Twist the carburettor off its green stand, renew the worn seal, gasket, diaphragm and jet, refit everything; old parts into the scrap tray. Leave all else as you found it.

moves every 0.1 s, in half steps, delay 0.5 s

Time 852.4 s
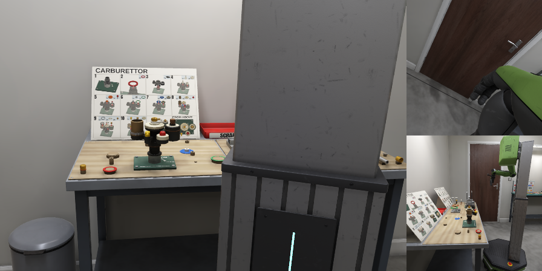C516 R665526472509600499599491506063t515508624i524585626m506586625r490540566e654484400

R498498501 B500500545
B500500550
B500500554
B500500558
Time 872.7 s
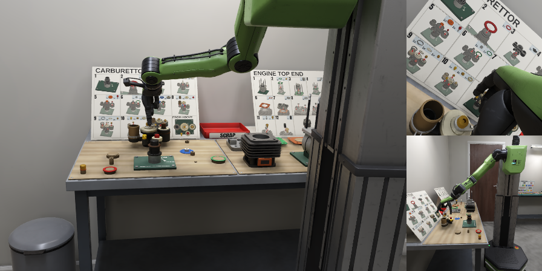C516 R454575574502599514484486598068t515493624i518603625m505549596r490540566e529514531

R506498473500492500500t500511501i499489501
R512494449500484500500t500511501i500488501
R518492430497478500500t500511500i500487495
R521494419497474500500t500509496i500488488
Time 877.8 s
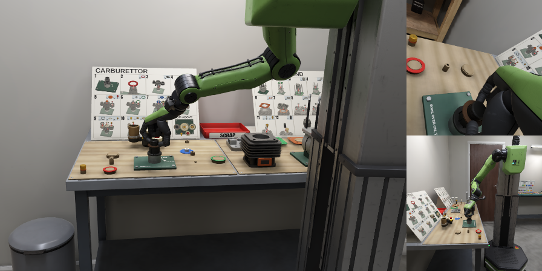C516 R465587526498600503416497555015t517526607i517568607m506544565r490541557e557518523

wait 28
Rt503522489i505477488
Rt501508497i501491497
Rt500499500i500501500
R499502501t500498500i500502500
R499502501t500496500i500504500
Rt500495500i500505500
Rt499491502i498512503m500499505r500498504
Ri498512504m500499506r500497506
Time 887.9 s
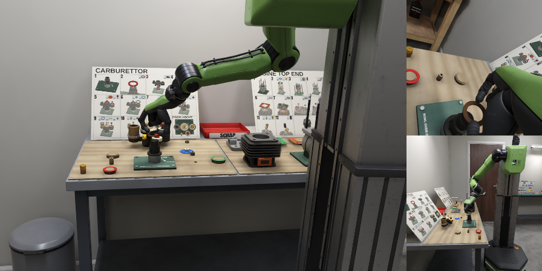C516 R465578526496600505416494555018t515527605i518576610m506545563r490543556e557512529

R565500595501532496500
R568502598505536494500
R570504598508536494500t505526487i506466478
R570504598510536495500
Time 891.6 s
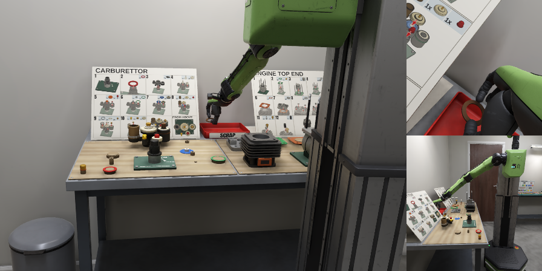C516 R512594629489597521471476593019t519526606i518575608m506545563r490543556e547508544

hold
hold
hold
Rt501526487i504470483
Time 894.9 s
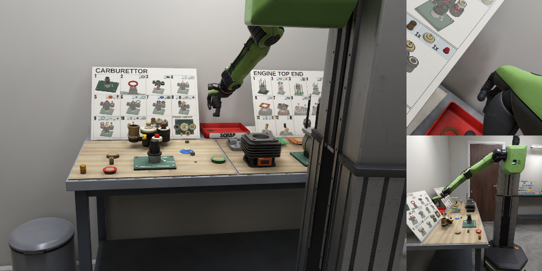C516 R512582629489597521471477593033t515514609i515580610m506544574r490540566e548495544

R505494409502512489500
R500494394505510488500
R490494384507508490500
R474496384502500491500
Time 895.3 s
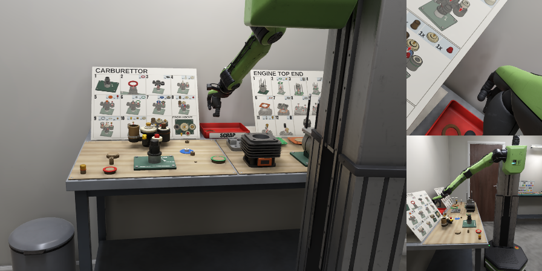C516 R512581625493598521474478594033t515514609i515580610m506544574r490540566e551490546

R459496388494488495500
R442496398490478496500
R431496406489474498500
R426496410487474499500
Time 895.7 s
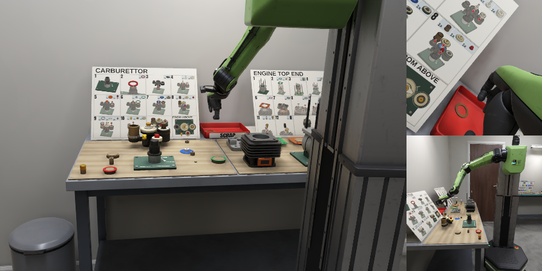C516 R511579599504597525480477595033t515514609i515580610m506544574r490540566e554478550

R423494410489472500500
R421494411492472500500
R421494411492472500500
R421494411492470503500
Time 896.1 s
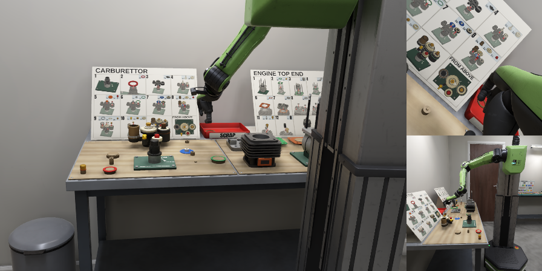C516 R499578580504598520466483593033t515514609i515580610m506544574r490540566e552478551

R421492411492470503500
R421494411494470503500
R421494411496472502500
R423498410497474500500
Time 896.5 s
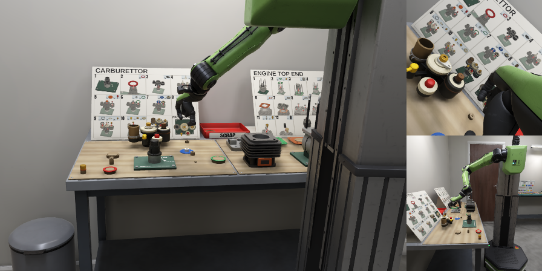C516 R482577560501599513448489585033t515514609i515580610m506544574r490540566e555489546

R423506410497474497500
R423518412496472496500
R426534415496470496500
R429544418496468496500
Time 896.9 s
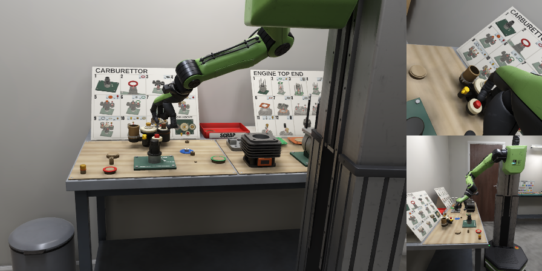C516 R463575538496600508429492570033t515514609i515580610m506544574r490540566e553508535

R432546421497470497500
R442536433497476497500
R458526451499482499500
R478516471500490500500
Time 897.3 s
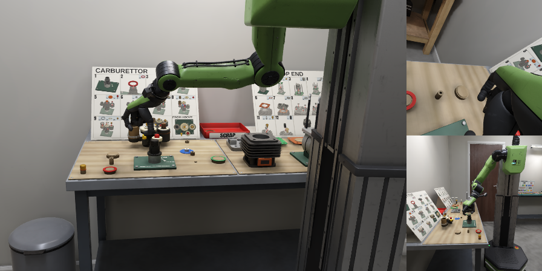C516 R446581518498600504415496553033t515514609i515580610m506544574r490540566e543527515

R494506489500496500500
hold
hold
R500500500
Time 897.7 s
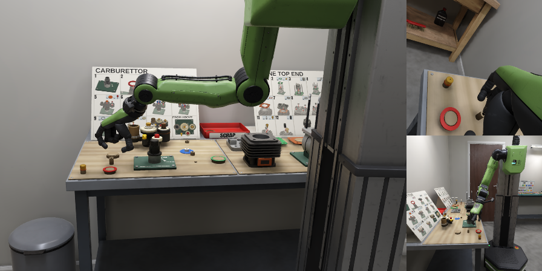C516 R435588506500600503408499539033t515514609i515580610m506544574r490540566e532535499

hold
hold
R501502501
hold
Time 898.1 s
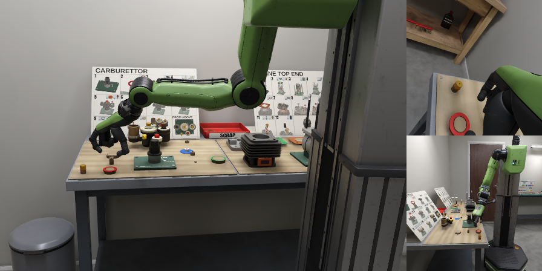C516 R434588505500600503407499537033t515514609i515580610m506544574r490540566e531535498

hold
R500502500
R500520500499500501500
R500540500497500500500
R500546500
R497542500497500500500
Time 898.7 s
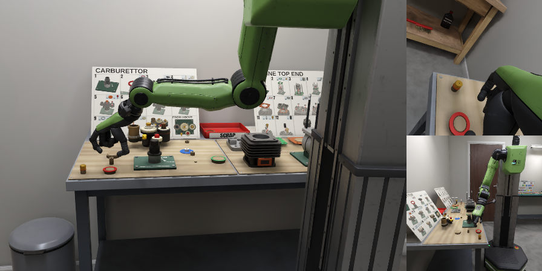C516 R434589505500600503407499538033t515514609i515580610m506544574r490540566e531535498

R499532501
R500522500
R500512500
hold
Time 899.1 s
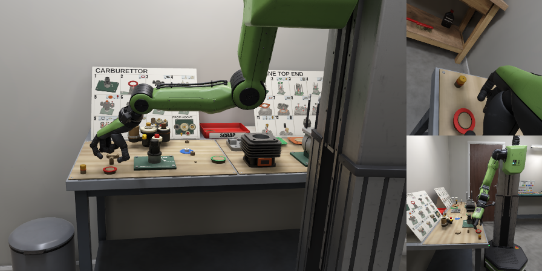C516 R434596505500600501407499537033t515514609i515580610m506544574r490540566e530535497

hold
Rt501504497i501496497
Rt501505497i501495497
Rt501505498
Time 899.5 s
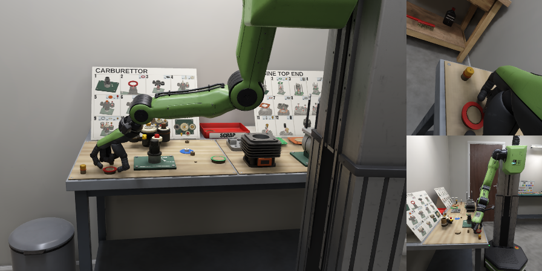C516 R434601505500600500407500537033t515514609i515580610m506544574r490540566e529536495

Rt501505500i501495500
Rt501504500i501495500
Ri500495500
Rt500499500i499500500
Rt499502499i500497499m500500499r500500499
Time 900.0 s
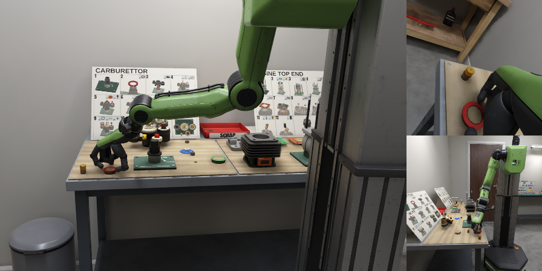C516 R434601505500600500407500537027t516518606i516576607m506544574r490540566e529536495

Rm500500498r500500498
R501494499t500503499i501495499m500500497
R501486499t501504499m500500497r500500498
R500478500t501504499i501494499
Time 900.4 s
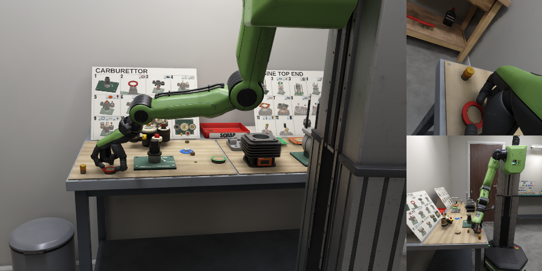C516 R434601505500600500407500537022t517521607i517572608m506544574r490540566e529536495

R499474501t501505499i501493498m500500498r500501498
R500482500t500506498m500500498
Rt500507498i501492497m500500498r500501498
R499500499500500500500t500508498i501491497m500500497r500500497
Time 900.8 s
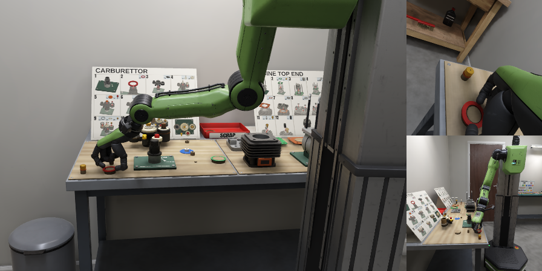C516 R434600505500600500407500538021t516521606i517571608m506544571r490540564e530536496

Rm500500497r500500497
R500496500m500500497
R507478504500504500500t501508497m500500497r500501497
R517456511500508500500i501492497
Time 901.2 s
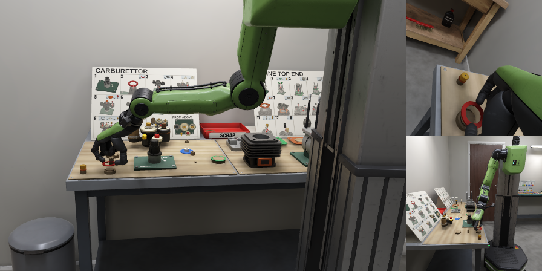C516 R434596505500600501407499538021t517521607i517571608m506544569r490541562e530535497

R531436520501514499500
R541426530501518499500m500501499r500501499
R555438537500524500500i502491496m500501499
R568458547500528500500t501510497i502489496
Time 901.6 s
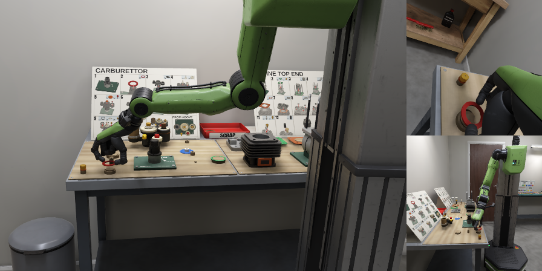C516 R435594506499600501408499539021t516521607i517571608m506544565r490542558e531535497

R579480554500528500500t501512496i502488495
R580494555500528500500t501514495i502486494
R570504548500526500500t501512496i502487495
R555510540499520499500t501511496i502489495m500500499
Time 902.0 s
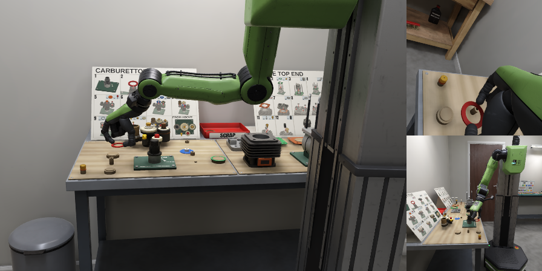C516 R446579513500600502416499554021t517521607i517571608m506545563r490543556e539531507

R532520524499512499500t501508498i501492497r500500499
R515528511
R503520503499500499500
Rt501508497
